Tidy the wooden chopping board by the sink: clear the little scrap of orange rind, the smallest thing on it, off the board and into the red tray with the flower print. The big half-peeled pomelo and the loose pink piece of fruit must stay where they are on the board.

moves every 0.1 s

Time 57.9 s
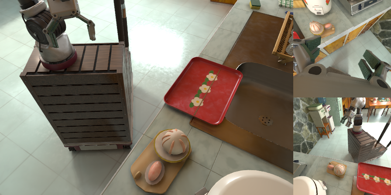C549 R441603393520576438403510480112

R500499501
R504501497500498500500
R509503491499496500500
R515508482499492500500
R521513474498488499500
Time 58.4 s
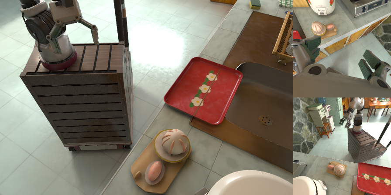C549 R446606388526575440405510471112

R525517467497486499500
R526520464497485499500
R525522463497484499500
R524524463497484499500
R520524467497485499500
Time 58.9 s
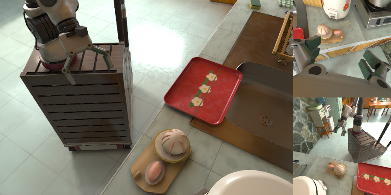C549 R458617370541573445415509449112

R516523471497487498500
R513520474497488498460
R513524472497488498460
R514529469496486498460
R514535467496486498500
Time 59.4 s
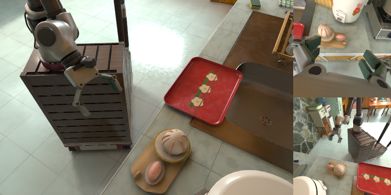C549 R467633353556569455432508427108

R513536468496486498500
R511538470496486497460
R509540472496486497478
R508542474496487497500
R507542475496487497500
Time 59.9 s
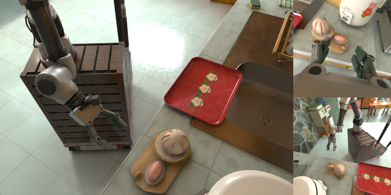C549 R473654338569564466452505412067

R505540478496488497500
R503537481496490497500
R502531485496492498500
R501526488496493498500
R501519492497494499500
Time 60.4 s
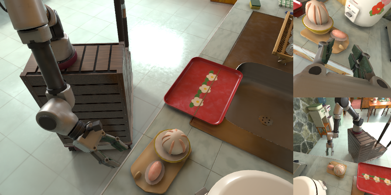C549 R474672328577559474467501405054

R500514494498496499500
R500507498
hold
hold
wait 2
R500497501
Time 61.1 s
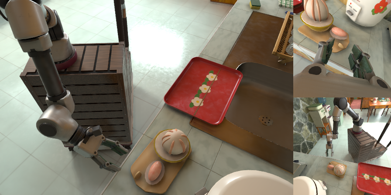C549 R474675327578558475470500405054

R500496501
hold
hold
hold
R506503499
R514509496500501500500
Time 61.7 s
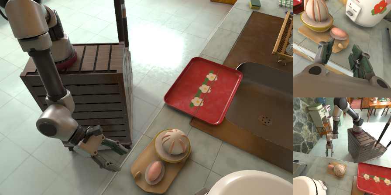C549 R475675327578558475470500405054

R521516493500502500500
R525519491500503500500
R524520491500503501500
R521518492500503500500
R517515494
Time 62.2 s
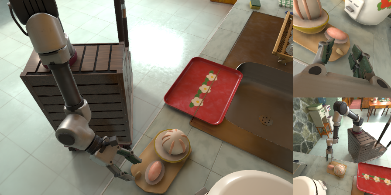C549 R487685322576558473466500406054

R513513496
R509510498
R506506498
hold
hold
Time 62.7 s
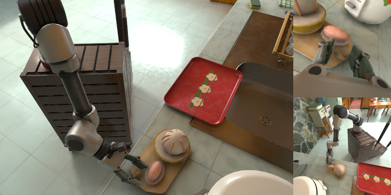C549 R492691321576558472465501406054

R499498501
R500499501500500500473
hold
hold
hold
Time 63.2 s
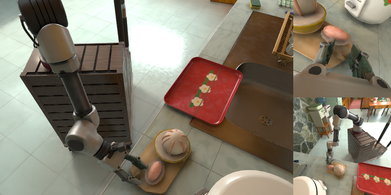C549 R492691321576558472465501406040

hold
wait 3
R499498501500500500496
hold
hold
hold
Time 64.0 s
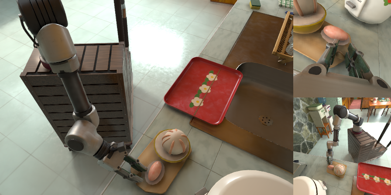C549 R492691321576558472465501406029

hold
hold
R497491502
R495482504
R494472507
R494467510
